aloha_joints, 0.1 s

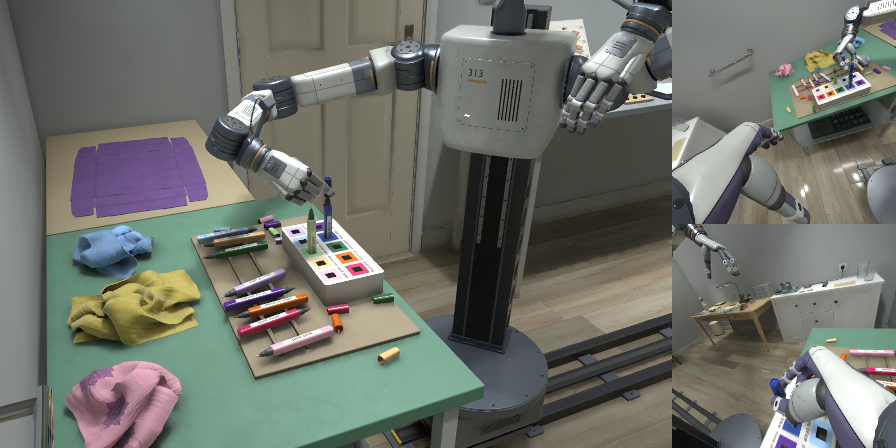R joints 68 58 -67 77 139 -85 -23, 497 -251 967, -63 46 -62, 57 82 3, 4, tips 16 32 125, 16 59 126, 6 44 67, -10 41 59, -21 41 54. L joints -9 125 36 118 132 -61 18, 412 212 1162, -19 -9 -98, -87 47 12, 96, tips 15 12 123, 21 -106 124, 4 -106 125, -13 -107 122, -28 -104 102. Torso joints 638. Base. Camera 1511 245 1456, -81 -38 -45, -42 91 0
[-0.159, 2.182, 0.621, 2.053, 2.302, -1.067, 0.313, 1.00, 0.015, 0.012, 0.123, 0.021, -0.106, 0.124, 0.004, -0.106, 0.125, -0.013, -0.107, 0.122, -0.028, -0.104, 0.102, 1.189, 1.010, -1.176, 1.336, 2.430, -1.491, -0.410, 0.04, 0.016, 0.032, 0.125, 0.016, 0.059, 0.126, 0.006, 0.044, 0.067, -0.010, 0.041, 0.059, -0.021, 0.041, 0.054, 0.638, 0.000, 0.000, 0.000]

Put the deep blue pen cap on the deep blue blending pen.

[-0.160, 2.182, 0.620, 2.053, 2.302, -1.067, 0.312, 1.00, 0.015, 0.012, 0.123, 0.021, -0.106, 0.124, 0.004, -0.106, 0.125, -0.013, -0.107, 0.122, -0.028, -0.104, 0.102, 1.170, 1.004, -1.186, 1.325, 2.426, -1.480, -0.437, 0.00, 0.017, 0.039, 0.123, 0.017, 0.052, 0.124, 0.006, 0.044, 0.067, -0.010, 0.041, 0.059, -0.021, 0.041, 0.054, 0.638, 0.000, 0.000, 0.000]
